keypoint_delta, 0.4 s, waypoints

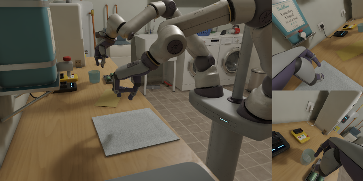R -193 291 1130, -8 99 -7, -56 2 83, 6, tips 16 31 137, 24 71 138, 6 37 99, -11 31 88. L -39 289 683, -13 98 17, 99 13 -2, 6, tips 17 -31 137, 24 -71 138, 6 -36 99, -11 -31 88. Camera 398, 0 37 93, 100 0 0

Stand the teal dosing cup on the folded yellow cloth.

R483498511489500504499500500i499500500m500500500r500500500 L528490472500499500508501500t500500499i500500499m500499499r500500499
